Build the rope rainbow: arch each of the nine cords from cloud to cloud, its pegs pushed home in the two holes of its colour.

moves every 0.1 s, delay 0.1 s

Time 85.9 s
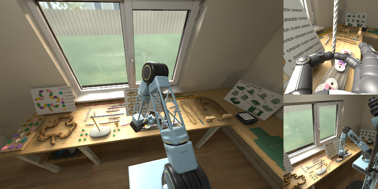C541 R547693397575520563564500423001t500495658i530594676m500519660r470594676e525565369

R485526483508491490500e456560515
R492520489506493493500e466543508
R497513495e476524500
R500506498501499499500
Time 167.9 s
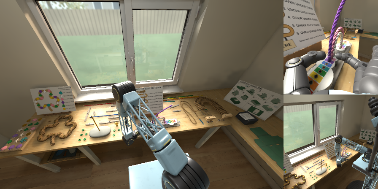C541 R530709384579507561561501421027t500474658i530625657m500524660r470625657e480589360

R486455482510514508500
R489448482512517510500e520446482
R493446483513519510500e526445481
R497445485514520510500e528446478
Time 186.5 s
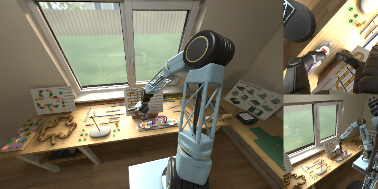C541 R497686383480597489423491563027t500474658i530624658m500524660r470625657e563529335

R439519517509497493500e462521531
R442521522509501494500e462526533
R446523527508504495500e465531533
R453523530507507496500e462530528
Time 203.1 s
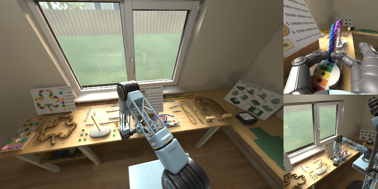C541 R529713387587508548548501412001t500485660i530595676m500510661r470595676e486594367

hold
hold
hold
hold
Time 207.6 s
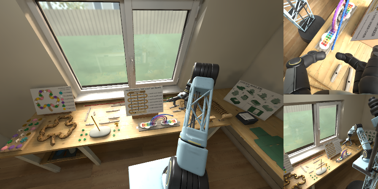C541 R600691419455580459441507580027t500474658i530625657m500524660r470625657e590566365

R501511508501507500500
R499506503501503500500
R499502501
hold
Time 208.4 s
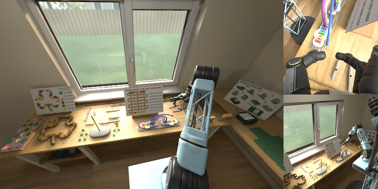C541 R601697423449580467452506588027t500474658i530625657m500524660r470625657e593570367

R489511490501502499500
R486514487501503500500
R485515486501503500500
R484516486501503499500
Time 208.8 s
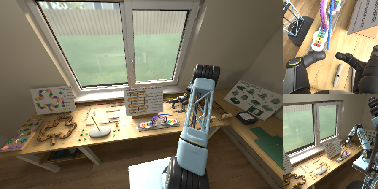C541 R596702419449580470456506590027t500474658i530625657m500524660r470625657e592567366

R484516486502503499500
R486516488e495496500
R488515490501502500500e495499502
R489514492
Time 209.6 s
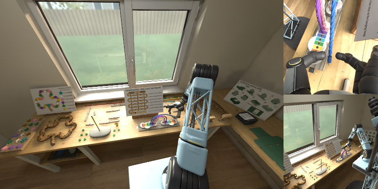C541 R586714411448581474460504591027t500474658i530625657m500524660r470625657e590566366

R499501499
hold
R500500500
hold
hold
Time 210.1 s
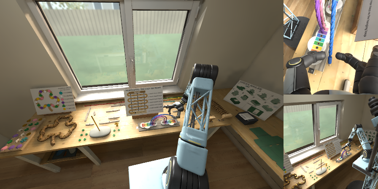C541 R586714411448581474460504591027t500474658i530625657m500524660r470625657e590567366

hold
R501499500
hold
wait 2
R499502500502502500500
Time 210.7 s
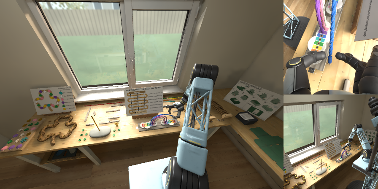C541 R586714411448581474460504591027t500474658i530625657m500524660r470625657e590567366

R499503500503502500500
R499502500
R499501501501501500500
hold
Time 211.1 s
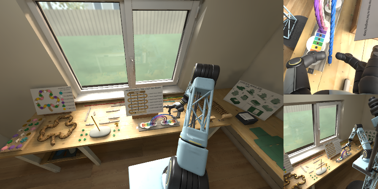C541 R586715411448582477461501592027t500474658i530625657m500524660r470625657e591566365

hold
R500499500t500501500m500498500
R500499500500499501500t500505500m500495500
hold
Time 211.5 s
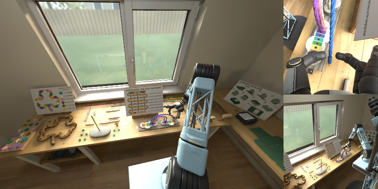C541 R586715411447582477462501592026t500474658i530625657m500523660r470625657e591566365

Rm500495500
Rt500503500m500495500
Rt500503500m500495500
Rt500503500m500495500
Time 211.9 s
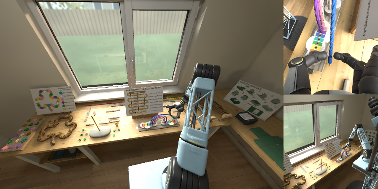C541 R586715411447581477461501592015t500479658i530625657m500517660r470625657e592566365

Rt500504500m500495500
Rt500504500m500495500
Rt500504500m500495500
Rt500505500m500495500
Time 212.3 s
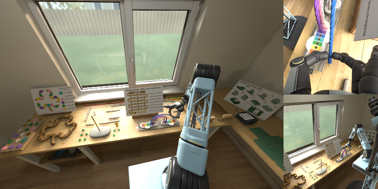C541 R586715411447581477461501592007t500482659i530625657m500512661r470625657e591566365

Rt500505499m500494499
Rt500504497i500499501m500494496r500499501
R500499499t500510493i500495504m500484490r500494505
R498495497500504500500t500516489i500493506m500475483r500493506
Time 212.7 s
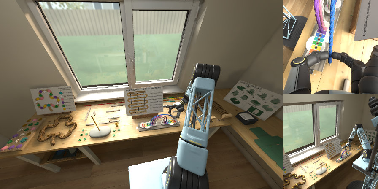C541 R586715411447581477461501592005t500483659i530625657m500512661r470625657e591566365

R497490494500508500500t500518488i500493506m500473481r500493506
R495483489500514500500t500514491i500492506m500478486r500492506
R493478485500520500500t500511494i500492506m500484490r500492506
R491474480500524503500t500509495i500492506m500486492r500492506
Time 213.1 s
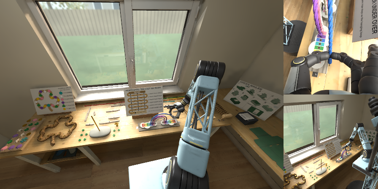C541 R584710408444581485476501597002t500484658i530616664m500509660r470615664e592561361

R489473477500524508500t500511494i500492505m500483490r500492505
R489478478500520514500t500513493i500492505m500481488r500492505
R489485481501515520500t500514491i500493504m500478485r500492505
R489493486502508527500t500516490i500492504m500476484r500492505
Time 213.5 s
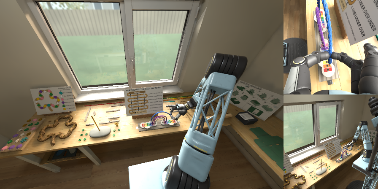C541 R579699399429570507510500599002t500484658i530605671m500510660r470605671e600549346

R491500491504503531500t500517489m500474482e550541506
R493506496504501530500i500494503r500496502e545552515
R493510498504501528500i500494503r500499500e543558515
R494513498504500526500
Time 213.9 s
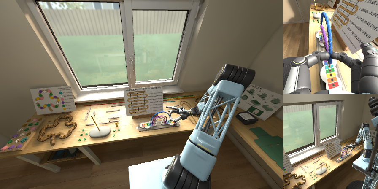C541 R575699396409540511513501599001t500485658i530599675m500509660r470599675e614561348

R496515498504500524500t500517489r500499500
R497514499503500519500r500497501
R498511499502500513500r500496501
R499507499501501507500t500515490i500499500m500476484r500496501
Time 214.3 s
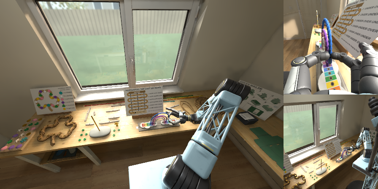C541 R573703395401511512512500599001t500485658i530595676m500509660r470597675e629584352

R499503500t500514491m500479486r500497501
Rt500511494i500496501m500484490r500496502
Rt500508495i500498501m500487492r500498501
Ri500499500r500499501
R503502498499499500500i500501500m500486492r500501500
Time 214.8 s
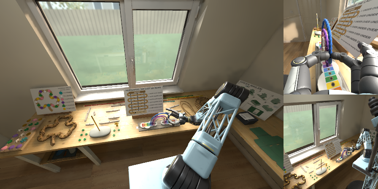C541 R573705395401507513513500599002t500485659i530592677m500510661r470592677e632589353

R506506496498499500500t500509495i500502499r500502499
R505507497
R500506498
R497505500
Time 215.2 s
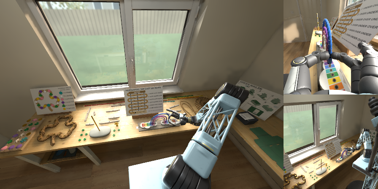C541 R574707394401507512512502599002t500484659i530593677m500510661r470593677e633591353

R496505501
R496505501
R496504500
R497503500
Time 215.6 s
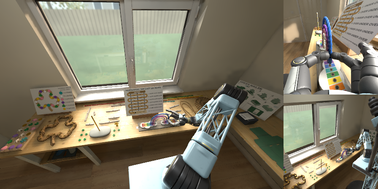C541 R573709395401507512512502599002t500484659i530594676m500510661r470594676e633593354

hold
R500502500
R500504500
R500504500
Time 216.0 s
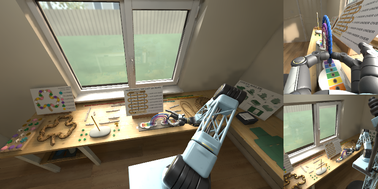C541 R572710395401507512512502599002t500484659i530594676m500510661r470594676e633594354

hold
Rt500511494i500501500m500483490
Rt500512493m500481488
Rt500514491m500478485r500501500
R500501500t500516490m500475483
R501501500500500499500t500517489m500473481
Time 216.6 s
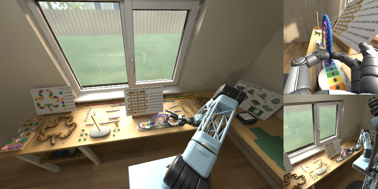C541 R572711395401507512512502599002t500485659i530595676m500510661r470594676e633595354

R501502500499500497500
R501503500499500495500
R500504501499500495500
R501506501499501495500
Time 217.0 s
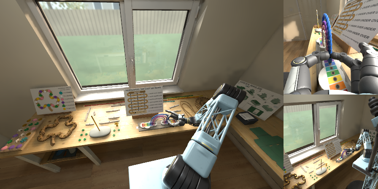C541 R573711395401511512512502599001t500485658i530595676m500509660r470595676e632593355

R501507500
R501508499
R500508500t500517489r500499500
R500507500
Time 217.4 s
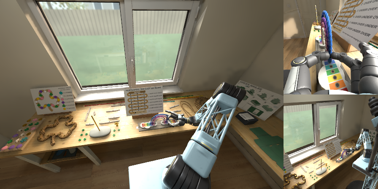C541 R573713395402515513513502599001t500485658i530595676m500509660r470595676e631592355

R500505499
Re498504504
hold
hold
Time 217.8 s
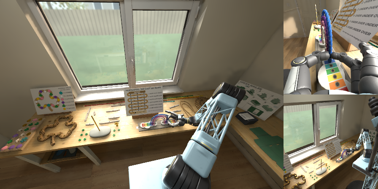C541 R573714395402516513513502599001t500485658i530595676m500509661r470594676e630592356

hold
Rt500513491i500503498m500479485r500503499
R500504500t500498499i500515492m500498495r500512495
R500503500t500483501i500522487m500519500r500524486
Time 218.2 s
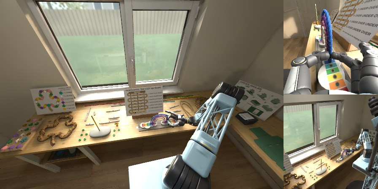C541 R573714395402516513513502599002t500485658i530596676m500509660r470595676e630592356

R500501500t500480502i500521486m500525501r500525484
Rt500477502i500516489m500527502r500521484
R502498499t500487501i500511491m500514501r500514488
R505497499t500494500r500510490
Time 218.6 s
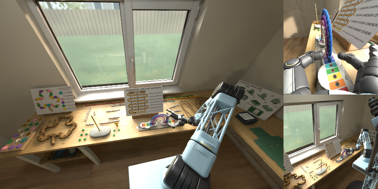C541 R573714395402516513513502599046t500465660i530620661m500534661r470623659e630591356

R510495499t500499499r500509491
R517490503500499499500i500501499r500502498
R523485509500499496500t500501500m500499500r500499501
R529480521499498490500r500495504
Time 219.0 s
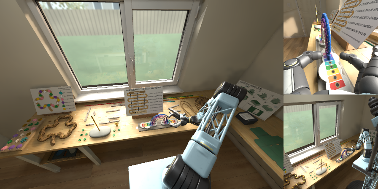C541 R578711396402517512513502599051t500462659i530625657m500536661r470629653e631590354

R532479533499497484500
R531481548499496476500
R528484558500496470500e451463514
R523488564502496466500
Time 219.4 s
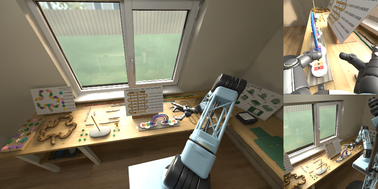C541 R592703412410543508509501600050t500462659i530624657m500535661r470624657e622578355

R519493567503497465500
R516497569506498466500r500500501
R513500569509499466500
R511504568512500467500r500500501
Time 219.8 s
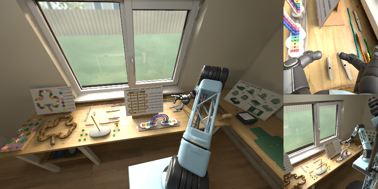C541 R601702440440579508503492600049t500463659i530625657m500535661r470625656e601568362

R510507567514500467500e449497518
R509512564515500469500e453503518
R506515558516500473500r500501499e461508517
R505517546514500479500
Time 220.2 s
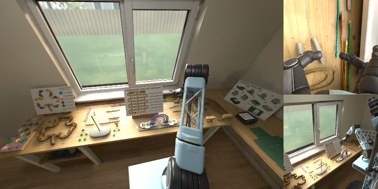C541 R606705468478594525494473596049t500463659i530625657m500535661r470623658e582568370

R504517534511500485500
R502514521507500491500
R501510511
R500506503
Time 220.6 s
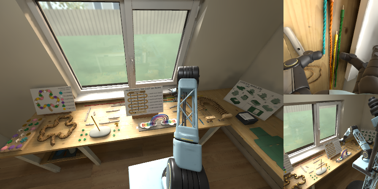C541 R608711481494593537488463592049t500463659i530625657m500535661r470623658e574573375

hold
hold
R500500500
Rt500502505m500494503
Rt500512504
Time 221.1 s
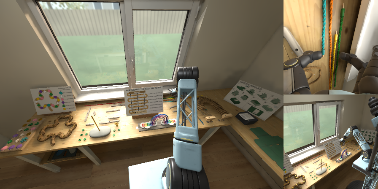C541 R608712482495593537488462592049t500463659i530625657m500535661r470623658e574574376

Rt500509506m500494503
Rt500512505m500494503
Rt500513503m500494503
Rt500515501m500494503
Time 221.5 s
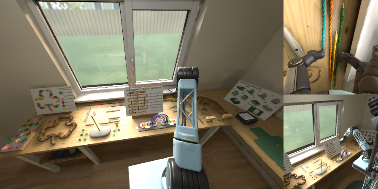C541 R607713482495593537488462592034t500471665i530625657m500529665r470623658e574574376

Rt500516499m500494502
Rt500517497m500494502
Rt500514497m500494502
Rt500509498m500493502
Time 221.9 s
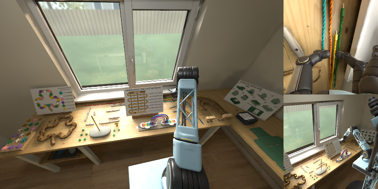C541 R607713482495593537488462592008t500490666i530625657m500521669r470623658e574574376

Rt500504501m500493502
Rt500501502m500493501
Rt500499503m500493501
Rt500499503m500493501
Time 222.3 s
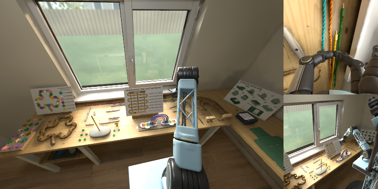C541 R607713482495593537488462592000t500495666i530625657m500516671r470623658e574574376

R500504499500501499500t500499503m500493501
R500508497t500498503m500493501
R500514495500502500500t500496505m500493501
R502517495500502500500t500494505m500493500
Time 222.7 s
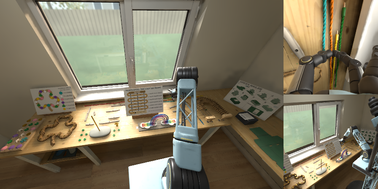C541 R608715481496593537489462592000t500493671i530625657m500513675r470623658e574576376

R501517496t500495504
R500514498
R500509499500501500500
R500506500
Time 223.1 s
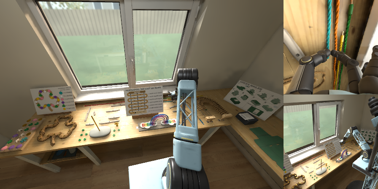C541 R608721480496593537490463592000t500488675i530625657m500509676r470623658e575578377

hold
Rm500497499
hold
hold
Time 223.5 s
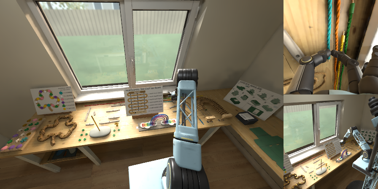C541 R608722480497593537491463592000t500489674i530625657m500509676r470623658e575578378

hold
R500504499
R500504496500501500500
R500504493500503500500
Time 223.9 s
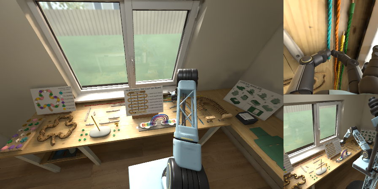C541 R608722480497593537491463592000t500489674i530625657m500509676r470623658e575578378

R500503490499505500500
R500501491497507500500
R499500492496509500500
R499501494495512500500
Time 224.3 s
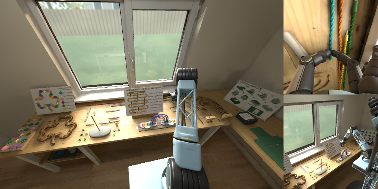C541 R608723476499593536498464593000t500488675i530625657m500509676r470623658e573577377

R499501495494514500500
R498501498493514500500
R498501499493514501500t500499501
R498501499493515501500
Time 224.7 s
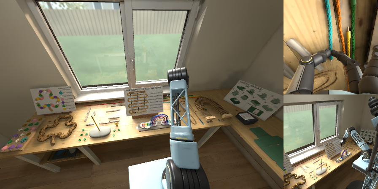C541 R608723474504596528516472595000t500488675i530625657m500509676r470623658e561580380

R499501499494515501500
R498501500494514502500e480518508
R499501500494514502500
R499501500494514503500
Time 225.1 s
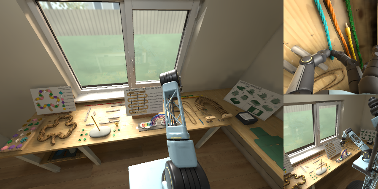C541 R608723473507598518537481591000t500487676i530625657m500508676r470623658e552586384

R499501500494514503500
R500501500494514503500t500501500
R499501500495514503500
R499501500496511503500
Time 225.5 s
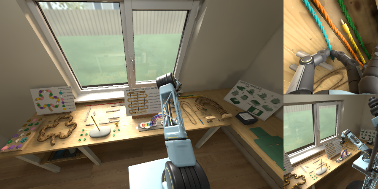C541 R607723473506600507558491581000t500487676i530625657m500508676r470623658e549594386

R500500500497508503500
R500496500498505502500
R500492500499503501500
R500487500
